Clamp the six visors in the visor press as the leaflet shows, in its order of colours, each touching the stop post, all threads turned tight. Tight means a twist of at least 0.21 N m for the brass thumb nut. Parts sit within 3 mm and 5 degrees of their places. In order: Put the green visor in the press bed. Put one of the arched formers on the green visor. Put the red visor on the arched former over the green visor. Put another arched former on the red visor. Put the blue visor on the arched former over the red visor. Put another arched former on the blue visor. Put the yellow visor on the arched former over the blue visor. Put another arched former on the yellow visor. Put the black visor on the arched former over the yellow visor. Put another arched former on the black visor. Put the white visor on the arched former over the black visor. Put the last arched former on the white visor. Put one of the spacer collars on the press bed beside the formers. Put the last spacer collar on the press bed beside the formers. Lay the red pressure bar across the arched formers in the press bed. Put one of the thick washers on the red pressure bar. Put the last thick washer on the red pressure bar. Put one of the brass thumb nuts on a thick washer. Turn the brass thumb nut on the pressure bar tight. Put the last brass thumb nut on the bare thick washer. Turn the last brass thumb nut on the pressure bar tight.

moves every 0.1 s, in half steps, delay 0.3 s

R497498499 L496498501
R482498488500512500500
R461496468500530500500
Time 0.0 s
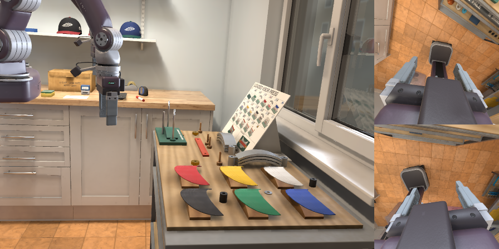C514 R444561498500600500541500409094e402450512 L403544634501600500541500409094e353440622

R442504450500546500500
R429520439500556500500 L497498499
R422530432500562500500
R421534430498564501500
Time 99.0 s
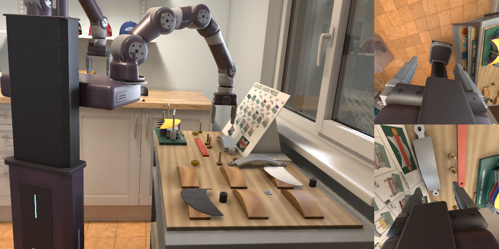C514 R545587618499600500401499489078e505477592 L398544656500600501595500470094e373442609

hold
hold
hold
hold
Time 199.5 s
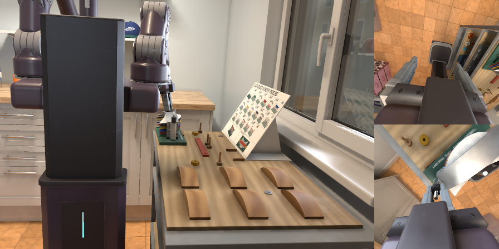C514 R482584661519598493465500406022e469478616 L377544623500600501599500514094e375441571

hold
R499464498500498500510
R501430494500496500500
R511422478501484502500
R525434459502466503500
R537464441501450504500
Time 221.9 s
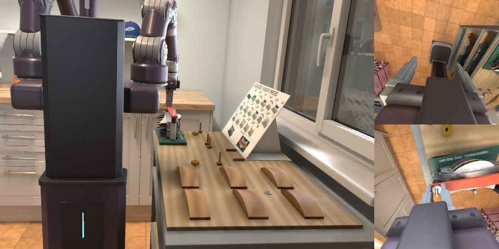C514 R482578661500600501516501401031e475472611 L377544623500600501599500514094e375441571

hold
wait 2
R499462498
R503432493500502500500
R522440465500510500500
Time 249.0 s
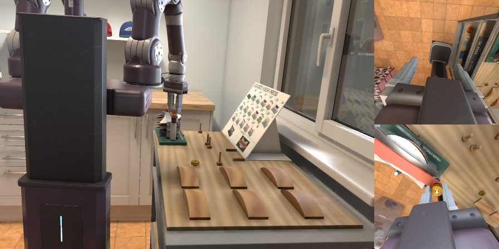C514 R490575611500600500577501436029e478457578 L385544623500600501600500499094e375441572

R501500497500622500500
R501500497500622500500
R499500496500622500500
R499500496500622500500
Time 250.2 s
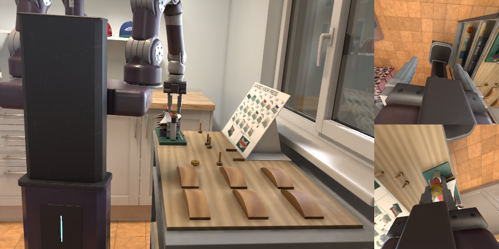C514 R490576611501600500400501506029e478457578 L385544623500600501600500499094e375441572

R499500496500450500511
R499500496500400500500
R499498498500380500500
R500498500500378500500
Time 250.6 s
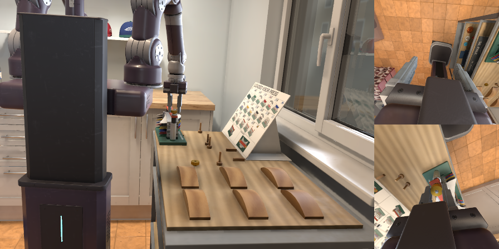C514 R490576611501600500401501511029e478457578 L385544623500600501600500499094e375441572

R500498500500378500500
R499498498501380502500
R499498498501380502500
R501498497500378500500
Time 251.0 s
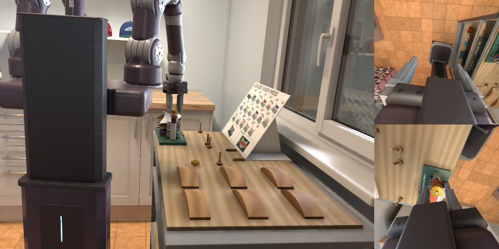C514 R490576610501600500416501445040e478457578 L385544623500600501600500499094e375441572

R499498498500378500500
R499498498500380500500
R499498498500380500500
R499498498500380500500e498504494 Le500498500
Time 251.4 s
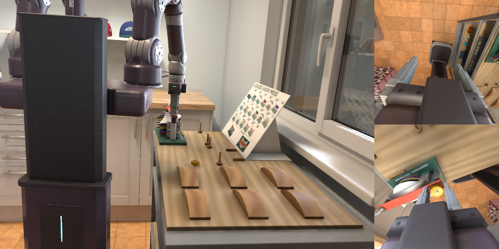C514 R490576611500600501502501400040e478457578 L385544623500600501600500499094e375441572

R499498498502378499500
R501498497502378499500
R501498497500380500500
R499498498500380500500
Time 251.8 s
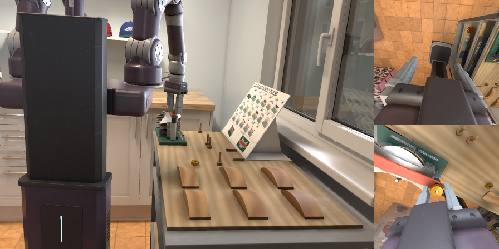C514 R490576611499600500579501439040e478458578 L385544623500600501600500499094e375441572

R499498498500380500500
R499498498500380500500
R499498498500378500500
R499498496502378499500
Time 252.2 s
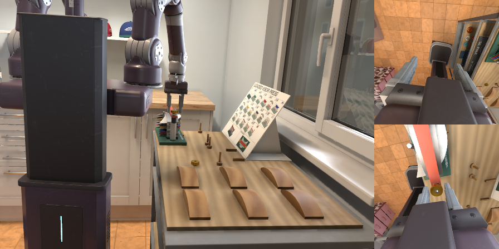C514 R490576611499600500597501524040e478458578 L385544623500600501600500499094e375441572

R499498496502380499500
R499498498500380500500
R500498500500380500500
R499498498500380500500
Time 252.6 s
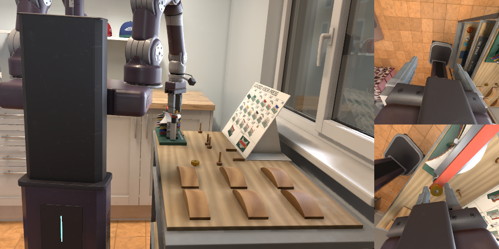C514 R490576611499600500541501591040e478458578 L385544623500600501600500499094e375441572

R499498496500380500500
R499498496502386499500
R499498498503428501500
R499498498500474500500
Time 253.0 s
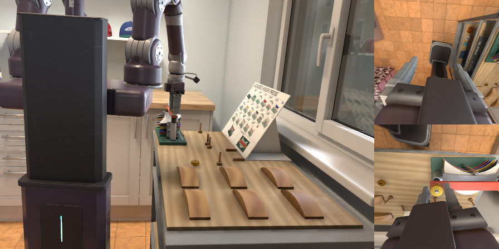C514 R490575611500600499455501589040e478458578 L385544623500600501600500499094e375441572

hold
hold
R499498498500550500460
R499498498500600500500
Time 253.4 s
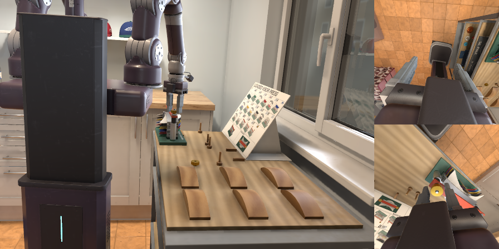C514 R490575611500600500415500553040e478457578 L385544623500600501600500499094e375441572

R499498496500620500500
R498498497500622500500
R498500497500622500500
R498500497500620500500e499504496 Le500498500
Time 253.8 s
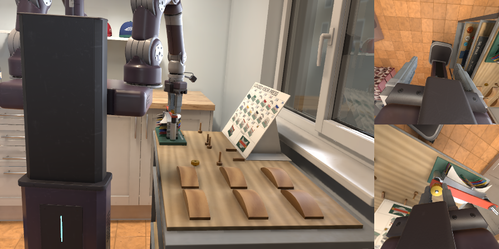C514 R490575611500600499439501579029e478457578 L385544623500600501600500499094e375441572

R499500498500620500500
R499500498500622500500
R499500498500622500500
R499500498500620500500
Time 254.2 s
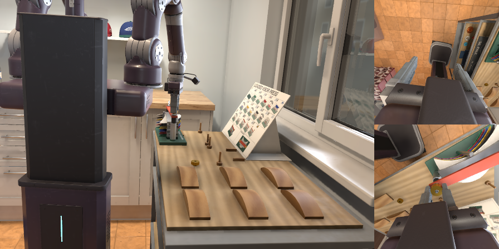C514 R490575611500600499524501597029e478458578 L385544623500600501600500499094e375441572

R499500498500620500500
R499500498500620500500
R499500498500620500500
R499500498500622500500
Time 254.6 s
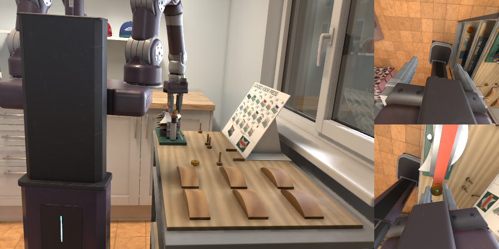C514 R490575611499600500591501542029e478458578 L385544623500600501600500499094e375441572

R499500498500622500500
R499500498500620500500
R501500497500620500500
R501500497500620500500
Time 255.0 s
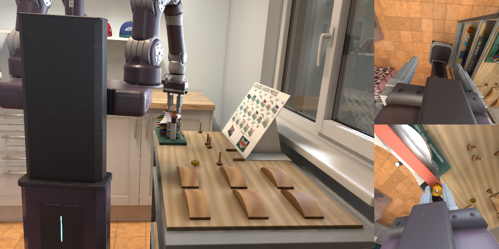C514 R490576611499600500594501466029e478458578 L385544623500600501600500499094e375441572

R501500497500622500500
R501500497500622500500
R501500497500620500500
R501500497500620500500
